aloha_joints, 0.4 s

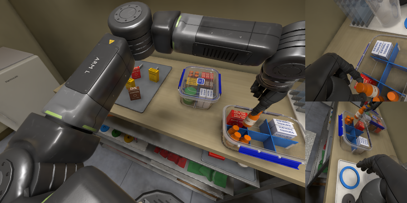R joints 98 71 -75 64 120 -98 -74, 460 -480 1021, 0 1 -100, 26 97 1, 96, tips 15 -12 123, 21 106 124, 4 106 125, -13 107 122, -28 104 102. L joints 114 10 -94 94 79 -75 68, 479 -81 1026, -6 3 -100, -94 34 7, 11, tips 15 -24 125, 22 -56 126, 6 -43 74, -10 -40 66, -22 -39 60. Torso joints 247. Base. Head 34 43. Camera 102 42 1335, 55 41 -73, 55 -83 -5
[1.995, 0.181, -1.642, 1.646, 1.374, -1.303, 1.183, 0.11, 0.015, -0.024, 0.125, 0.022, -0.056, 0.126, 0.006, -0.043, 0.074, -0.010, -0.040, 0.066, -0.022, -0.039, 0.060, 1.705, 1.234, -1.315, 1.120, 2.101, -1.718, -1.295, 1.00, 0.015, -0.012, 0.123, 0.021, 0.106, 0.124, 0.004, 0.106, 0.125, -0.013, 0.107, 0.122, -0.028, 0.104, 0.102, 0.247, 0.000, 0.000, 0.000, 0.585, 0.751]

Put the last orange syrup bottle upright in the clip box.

[1.975, 0.148, -1.680, 1.638, 1.340, -1.267, 1.222, 0.00, 0.016, -0.027, 0.125, 0.021, -0.053, 0.125, 0.006, -0.044, 0.074, -0.010, -0.040, 0.066, -0.021, -0.039, 0.060, 1.702, 1.234, -1.316, 1.121, 2.102, -1.715, -1.296, 1.00, 0.015, -0.012, 0.123, 0.021, 0.106, 0.124, 0.004, 0.106, 0.125, -0.013, 0.107, 0.122, -0.028, 0.104, 0.102, 0.248, 0.000, 0.000, 0.000, 0.585, 0.750]
